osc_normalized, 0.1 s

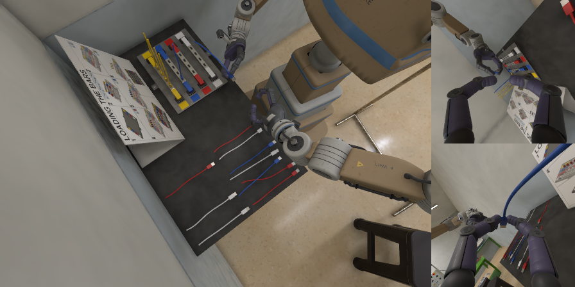R 411 -35 181, 57 78 26, 59 -16 -79, 7, tips 0 -11 145, 0 13 146. L 388 93 198, -1 -86 -52, 51 44 -74, 19, tips 0 18 130, 0 -18 131. Base. Camera 629 321 860, -11 -22 -97, -91 42 0

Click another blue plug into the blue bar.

[0.044, -0.084, -0.032, -0.148, 0.000, -0.079, 1.00, 0.000, 0.000, 0.000, 0.000, 0.000, 0.000, -0.026, 0.058, -0.051, 0.127, 0.020, 0.103, 0.70, 0.000, 0.000, 0.000, 0.000, 0.000, 0.000, 0.000, 0.000, 0.000]
